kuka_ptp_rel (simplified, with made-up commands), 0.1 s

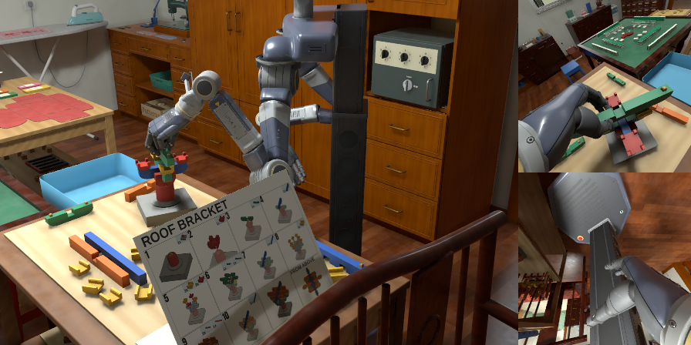R joints -3 -34 9 112 39 -115 77, 85 -82 763, -42 90 -13, -31 -27 -91, 96, tips 15 -12 123, 21 106 124, 4 106 125, -13 107 122, -28 104 102. L joints 87 46 -45 124 54 -103 36, 386 379 1020, 18 -29 -94, -86 -51 -1, 14, tips 15 -33 124, 23 -62 125, 6 -62 125, -10 -43 55, -22 -42 51. Torso joints 558. Base. Camera -141 1844 1606, 16 -90 -40, -99 -16 -3

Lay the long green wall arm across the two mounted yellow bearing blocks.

L: PTP_REL {A1 0.43, A2 -0.66, A3 -0.15, A4 0.31, A5 -0.23, A6 0.25, A7 -0.49}
L: GRIP(0.5)
